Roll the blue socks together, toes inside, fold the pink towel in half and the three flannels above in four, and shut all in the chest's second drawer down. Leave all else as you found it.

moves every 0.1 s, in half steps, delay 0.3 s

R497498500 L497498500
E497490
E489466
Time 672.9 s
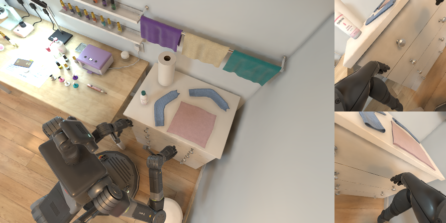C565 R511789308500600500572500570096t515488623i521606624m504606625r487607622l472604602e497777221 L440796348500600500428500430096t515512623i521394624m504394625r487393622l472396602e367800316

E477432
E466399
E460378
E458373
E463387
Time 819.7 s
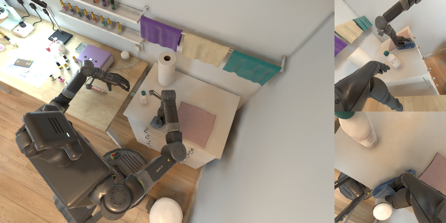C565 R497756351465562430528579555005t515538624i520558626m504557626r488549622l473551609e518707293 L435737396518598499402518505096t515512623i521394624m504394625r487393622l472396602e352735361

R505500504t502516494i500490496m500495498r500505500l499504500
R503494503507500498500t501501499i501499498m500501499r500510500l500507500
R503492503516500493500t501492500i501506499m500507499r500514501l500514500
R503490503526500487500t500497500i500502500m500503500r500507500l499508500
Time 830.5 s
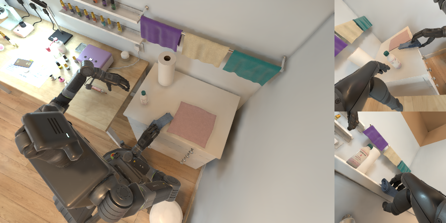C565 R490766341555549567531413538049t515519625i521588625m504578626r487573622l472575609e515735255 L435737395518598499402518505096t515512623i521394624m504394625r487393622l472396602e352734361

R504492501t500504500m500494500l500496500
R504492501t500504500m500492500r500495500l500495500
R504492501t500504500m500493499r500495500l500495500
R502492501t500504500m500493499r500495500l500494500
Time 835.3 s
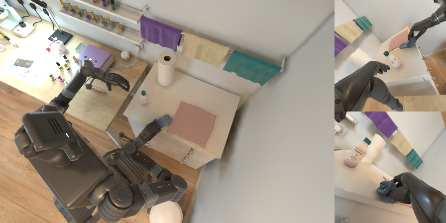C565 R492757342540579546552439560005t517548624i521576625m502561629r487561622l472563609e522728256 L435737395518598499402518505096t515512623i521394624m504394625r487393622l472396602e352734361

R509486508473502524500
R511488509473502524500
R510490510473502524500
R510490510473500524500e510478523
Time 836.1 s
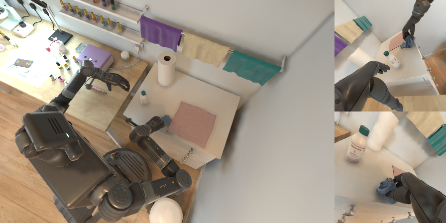C565 R494753345511599512566484574005t518548624i521576625m503560629r487561622l472563609e526722263 L435737395518598499402518505096t515512623i521394624m504394625r487393622l472396602e352734361

R512494510474500525500
R512496510474502523500
R512496510473502524500
R511496512473502524500
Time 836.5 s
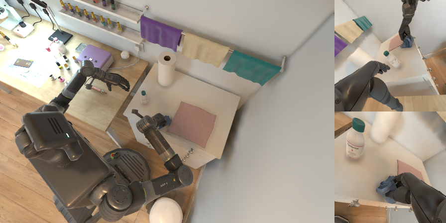C565 R495752346493600493567510574005t518548625i521576625m503560629r487561622l472563609e527718267 L435737396518598499402518505096t515512623i521394624m504394625r487393622l472396602e352734361

R514498511474502525500
R514500511474502525500
R516502513474500525500
R516502513474500523500
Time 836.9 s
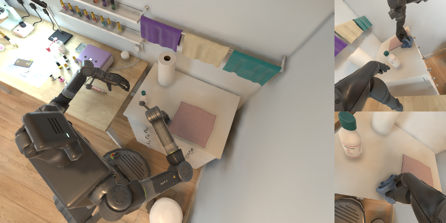C565 R497751348477594475564534569005t518548625i521575625m503560628r487561622l472563609e526716273 L435737396518598499402518505096t515512623i521394624m504394625r487393622l472396602e352734361

R514506514474500523500
R513506513478500521500
R511506509482500519500e495476532
R509504505486500514500e501474524
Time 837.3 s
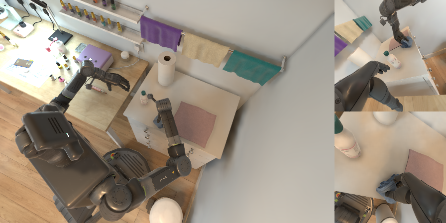C565 R499752350462583459556556561004t519548625i521575625m503560628r487561622l472563609e524713280 L435737396518598499402518505096t515512623i521394624m504394625r487393622l472396602e352734361

R507502503490500510500e502476520
R504502501
R503500500
hold
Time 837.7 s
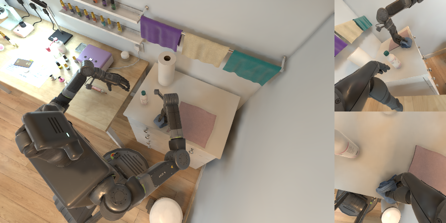C565 R501753352452571448548571552004t519548625i521575625m503559628r487561622l472563609e522709286 L435737396518598499402518505096t515512623i521394624m504394625r487393622l472396602e352734361

hold
hold
hold
hold
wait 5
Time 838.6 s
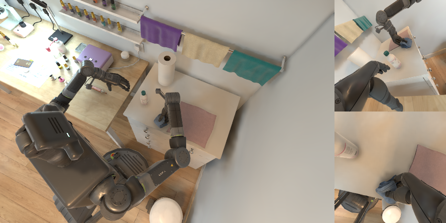C565 R501753352451569446547573550004t519548625i521575625m503559628r487561622l472563609e522708287 L435737396518598499402518505096t515512623i521394624m504394625r487393622l472396602e352735361

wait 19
R501500498
R506508505t498510496i500497500m501490495e502490504
R511518509t497501498i500491500m501494496r500499500l500499500e503484505
R511514509507502495500t497489500i500489500m501503497r500503500l500503500e508488499
R505506504512502489500t496489500i500485501m501499498r500498500l500498500
R503496500517500485500t496484499i500492500m501505498r500503500l500503500
R501496498517500485500t497490499i500492499m501501499r500499500l501500500
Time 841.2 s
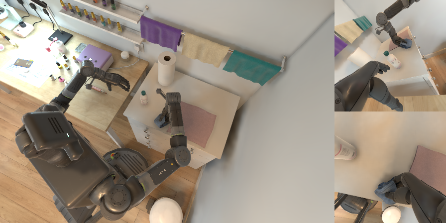C565 R503755354451569447547573550005t519545625i521571625m503559627r487561622l472562609e523706288 L435737396518598499402518505096t515512623i521394624m504394625r487393622l472396602e352734361

R503496500517500485500t498488498i500502499m500506500r500506500l500506500
R503498500518500484500t500497500m500503501r500503500l500503500
R504498501518500484500t501496500i500510500m500507500r500507500l500507500
R504498501517500483500t501499501i500507500m500504500r500504500l500504500
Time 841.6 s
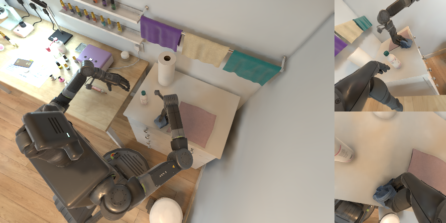C565 R504756355457578455553562557017t514529624i521559625m504562625r487562622l473564609e525706285 L435737396518598499402518505096t515512623i521394624m504394625r487393622l472396602e352735361

R503496503517500483500t501497501i500507500m500505500r500506500l500506500
R503498503518500484500i500503500r500503500l500503500
R504498501517500485500t500496500i500504500m500504500r500504500l500504500
R504498501517500485500t500498500i500502500m500502500r500502500l500502500
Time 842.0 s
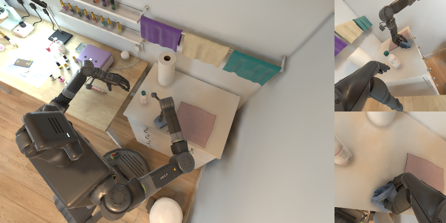C565 R505756356467587464560549564030t515524624i521569625m504569625r487569622l472571609e527707281 L435737396518598499402518505096t515512623i521394624m504394625r487393622l472396602e352735361

R504496501517500485500t500496500i500504500m500504500r500504500l500504500
R503498503517500485500t500498500i500502500m500502500r500502500l500502500
R503496503517500485500t500495500i500505500m500505500r500505500l500505500
R504496501517500483500t500498500i500502500m500502500r500502500l500502500
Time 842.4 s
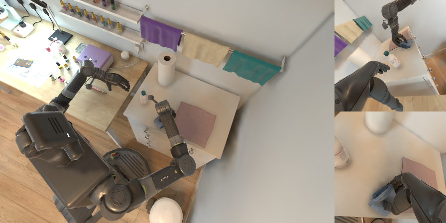C565 R506756357476594475564535569038t515520625i521573625m504573625r487574622l472575609e528708278 L435737396518598499402518505096t515512623i521394624m504394625r487393622l472396602e352735361

R506490502521500481500t500494500i500506500m500507500r500506500l500506500
R506486502522500479500t500498500i500502500m500502500r500502500l500502500
R504476501519500482500t500494500i500505500m500505500r500505500l500505500e509494489
R504468501513500487500t500498500i500502500m500501500r500502500l500502500
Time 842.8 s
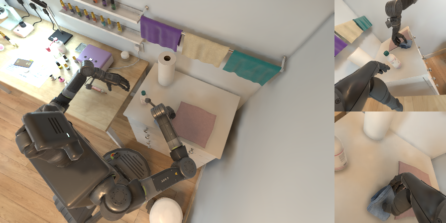C565 R507756358487598486567519572046t515516625i521577625m504577625r487578622l472580609e529709275 L435737396518598499402518505096t515512623i521394624m504394625r487393622l472396602e352735361

R502456501512500489500t500496500i500504500m500504500r500504500l501503500
R503452500510500490500t501500500i500501500m500501500r500501500l501500500
R512460502509498492500
R523476500507496495500t500501500i500499500m500499500l500499500
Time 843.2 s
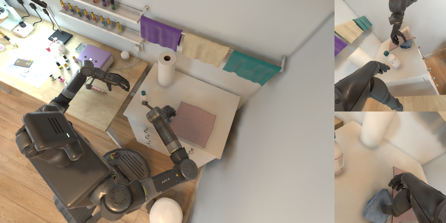C565 R508751359498600497568503573055t515512625i521582625m504582625r487582622l472585609e531709273 L435737396518598499402518505096t515512623i521394624m504394625r487393622l472396602e352735361

R539482503507494495500
R549480503507492495500
R555478506508490493500
R555480506508490493500
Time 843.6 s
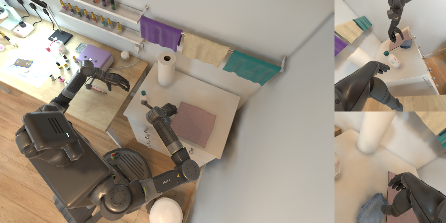C565 R511745360503600503567495574056t515511625i521583625m504583625r487584622l473585609e532706272 L435737396518598499402518505096t515512623i521394624m504394625r487393622l472396602e352735361

R546484504508492493500
R532486502507494495500e512484482
R516490500504496498500
R506494499
